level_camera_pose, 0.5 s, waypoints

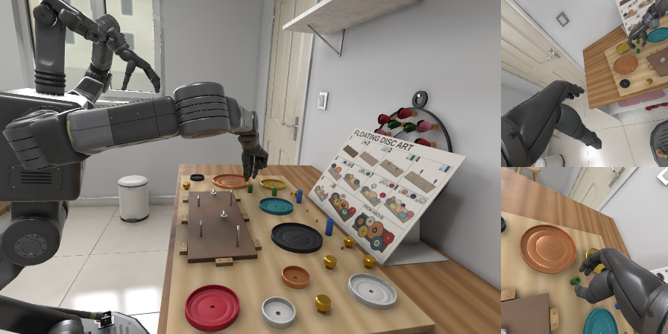R 17 293 910, -1 100 -1, 39 1 92, 28, tips 15 25 125, 24 68 125, 7 69 126, -10 40 66, -22 39 59. L -413 24 1063, 0 100 0, -89 0 -46, 96, tips 15 12 123, 21 -106 124, 4 -106 125, -13 -107 122, -28 -104 102. Base. Camera 372, 2 27 96, 100 -7 0
R504573478499600499539501592028t500500500i500500500m500500500r500500500l500500500 L397506516500600500411500454096t500500500i500500500m500500500r500500500l500500500 B500500500

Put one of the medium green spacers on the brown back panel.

R506583478499600500539501592029t500500499i500499500m500501499
